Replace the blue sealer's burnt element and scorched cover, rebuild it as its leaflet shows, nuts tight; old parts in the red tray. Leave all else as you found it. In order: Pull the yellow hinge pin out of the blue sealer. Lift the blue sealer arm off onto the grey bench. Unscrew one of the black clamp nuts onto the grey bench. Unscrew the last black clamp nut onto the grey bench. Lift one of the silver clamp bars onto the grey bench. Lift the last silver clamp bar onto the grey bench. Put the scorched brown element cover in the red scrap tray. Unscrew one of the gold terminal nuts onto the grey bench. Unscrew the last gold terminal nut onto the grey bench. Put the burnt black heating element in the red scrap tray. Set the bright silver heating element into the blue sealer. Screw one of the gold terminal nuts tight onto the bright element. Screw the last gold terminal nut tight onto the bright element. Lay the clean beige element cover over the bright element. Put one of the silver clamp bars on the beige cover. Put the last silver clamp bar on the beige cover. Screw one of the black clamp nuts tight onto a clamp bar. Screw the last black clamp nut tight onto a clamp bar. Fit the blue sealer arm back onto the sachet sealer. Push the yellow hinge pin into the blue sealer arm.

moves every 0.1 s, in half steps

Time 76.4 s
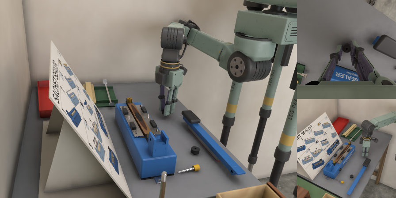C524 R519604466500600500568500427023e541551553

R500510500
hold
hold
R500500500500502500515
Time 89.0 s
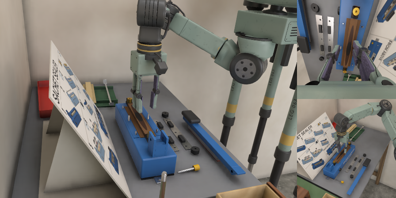C524 R500581423500600500408500461036e513529513

R485508481499530501500
R493522493499512501500
R499540499
R500548500500500500500
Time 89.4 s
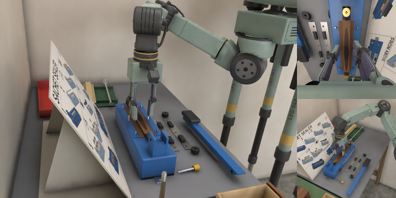C524 R498587422500600500405500470036e512530511

R500540500
R500526500
hold
hold
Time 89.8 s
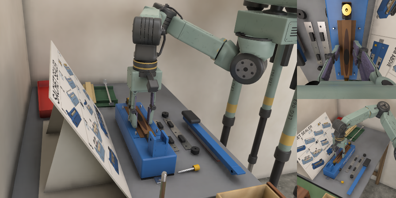C524 R498591422500600500405500470036e511533511

hold
hold
hold
R500500500500500500480
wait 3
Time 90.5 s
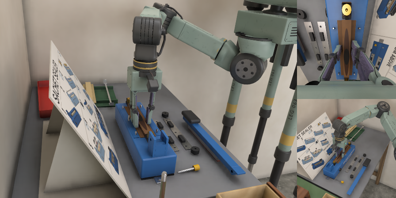C524 R498591422500600500405500470024e511532512

hold
hold
hold
R500500500500500500493
R500492500500500500504
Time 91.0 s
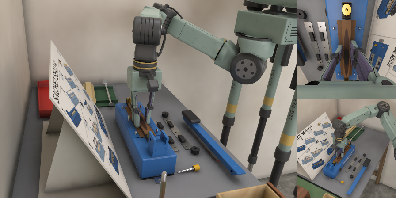C524 R498591422500600500405500470021e511532512

R500480500
R498464504
R497448508
R491450525
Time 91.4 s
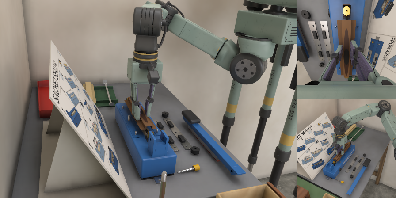C524 R498584423500600500405500470021e512530512

R482468550
R470486576500498500500
R458496601
R448500613500498500500
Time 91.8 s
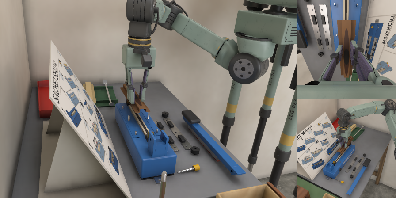C524 R492580438500600499405500469021e518531524

R441500615501498499500
R432500612503498500500
R425500604503498500500
R416502597501498501500
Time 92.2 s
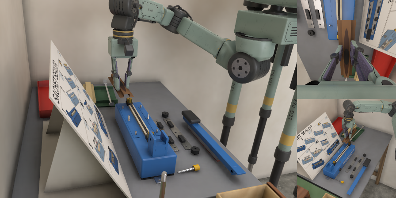C524 R478579462501600499405500467021e526536537

R406502587501498501500
R395502575501498501500
R388502560501498501500
R382514544
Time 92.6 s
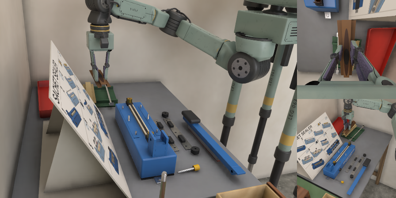C524 R457580479501600499406501466021e524539535

R373534530503498503500
R371554510503496503500
R371566493
R382562483501498504500
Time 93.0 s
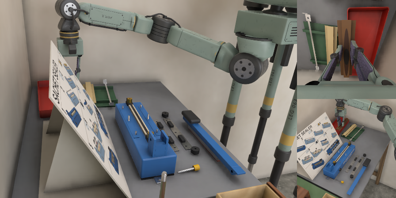C524 R430590483502600499407502464021e510545518

R404538478
R431516480
R461504485
R483500491
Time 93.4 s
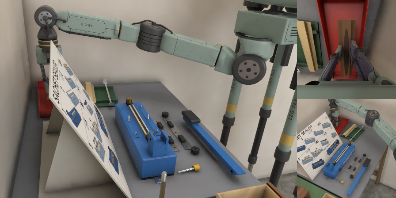C524 R416595480501600499407501464021e502548497

R493498496
hold
hold
hold
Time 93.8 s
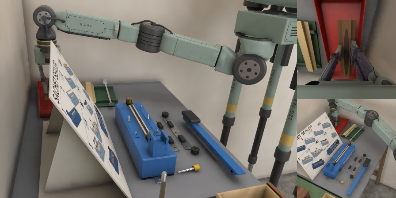C524 R414595479500600500407500464021e502548496

hold
R499512499500498500500
R499528499
R499542499
R499546499
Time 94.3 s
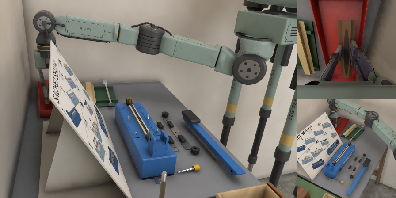C524 R414600479500600500407500463021e502550497

R500534500
R500518500
R500504500
hold
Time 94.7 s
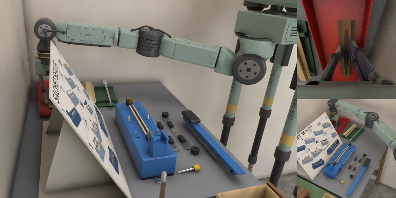C524 R414605479500600500407500463021e502553499

hold
R500500500500500500510
R500500500500500500508
hold
